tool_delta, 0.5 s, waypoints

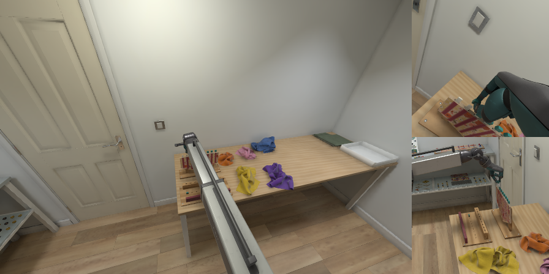R -147 643 853, -1 100 7, -24 -7 97, 0, tips 15 42 122, 16 58 121, 7 33 71, -8 29 64, -17 31 56. Base. Camera 1694, 0 51 86, 100 0 0

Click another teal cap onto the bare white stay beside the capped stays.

R500500505499500501500t502514494i502487496m500500500r500500499l501500501 B500500500
